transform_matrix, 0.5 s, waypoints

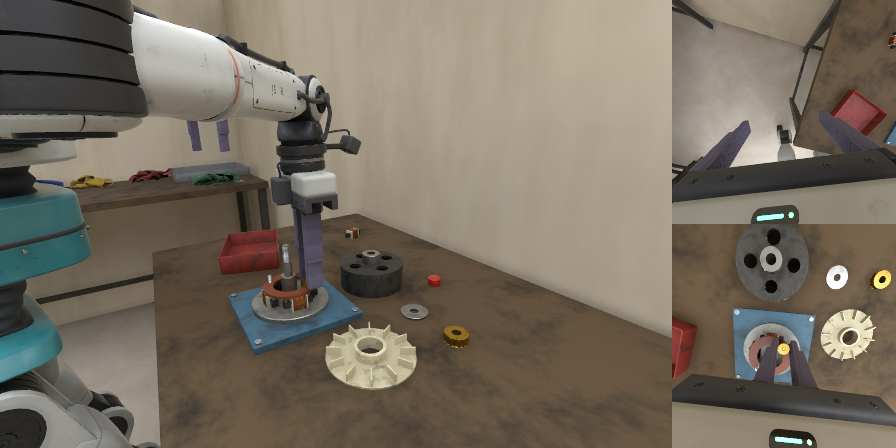R 314 -456 62, 0 0 -100, -44 -90 0, 21. L 500 80 240, 0 0 -100, 0 -100 0, 128. Base. Camera -35 -801 292, 74 61 -29, 63 -78 -5
right matrix: 0.897 -0.443 0.000 0.314 -0.443 -0.897 0.000 -0.456 0.000 0.000 -1.000 0.062; gripper: 0.021
left matrix: 1.000 0.000 0.000 0.500 0.000 -1.000 -0.001 0.080 0.000 0.001 -1.000 0.240; gripper: 0.128
base: 0.000 0.000 0.000

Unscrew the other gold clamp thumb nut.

right matrix: 0.561 -0.828 -0.001 0.313 -0.828 -0.561 0.000 -0.457 -0.001 0.001 -1.000 0.062; gripper: 0.036
left matrix: 1.000 0.000 0.000 0.499 0.000 -1.000 -0.001 0.079 0.000 0.001 -1.000 0.239
